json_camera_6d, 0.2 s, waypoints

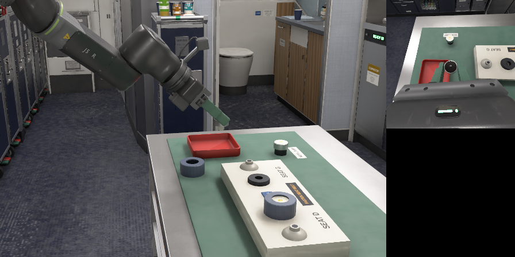R 59 -26 1034, 69 60 39, 25 31 -92, 31. Camera 416, -1 -95 -32
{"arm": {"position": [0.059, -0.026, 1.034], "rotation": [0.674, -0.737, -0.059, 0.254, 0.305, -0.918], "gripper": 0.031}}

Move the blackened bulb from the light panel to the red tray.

{"arm": {"position": [0.044, -0.026, 1.081], "rotation": [0.656, -0.755, -0.003, 0.337, 0.296, -0.894], "gripper": 0.021}}
